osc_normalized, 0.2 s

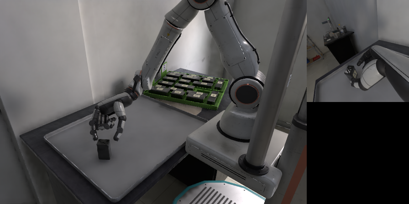R 410 386 75, -52 56 -64, 74 68 0, 36, tips 22 27 176, 21 107 178, 9 62 105, -14 57 94, -30 55 85. Camera -193 732 573, 62 -63 -46, -71 -70 0

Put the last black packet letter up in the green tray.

[-0.053, 0.064, -0.074, 0.000, 0.000, 0.000, 0.47, 0.000, 0.000, 0.000, 0.000, 0.000, 0.000, 0.000, 0.000, 0.000, 0.000, 0.000, 0.000, 0.000, 0.000, 0.000]
